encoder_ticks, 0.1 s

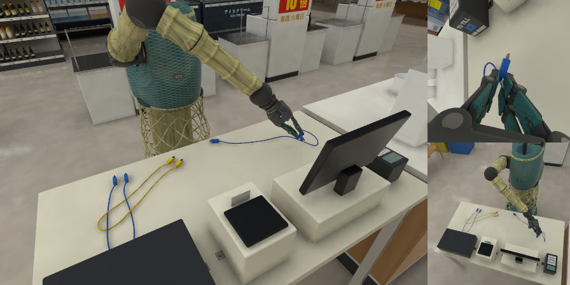R joints 119 -4 49 100 -130 -14 170, 697 340 876, 32 62 -71, -27 -66 -70, 11. Torso joints 572. Base. Camera 1350 -312 1444, -75 32 -58, 41 91 -3
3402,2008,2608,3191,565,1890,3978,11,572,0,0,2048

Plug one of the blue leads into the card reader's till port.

3280,2057,2687,3122,444,1945,3911,0,572,0,0,2048
